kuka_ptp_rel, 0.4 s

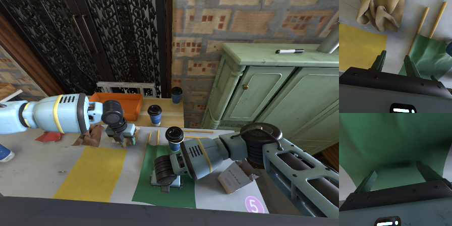R joints 90 6 -112 106 64 -74 108, 295 25 17, 0 -1 -100, -1 -100 1, 110. L joints 110 47 -110 110 83 -71 64, 445 230 128, 0 0 -100, 0 -100 0, 50. Torso joints 459. Base. Head 3 45. Camera 162 5 628, 71 4 -71, 5 -100 0

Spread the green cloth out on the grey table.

R: PTP_REL {A1 -0.25, A2 -0.09, A3 -0.13, A4 -0.29, A5 -0.21, A6 0.14, A7 -0.07}
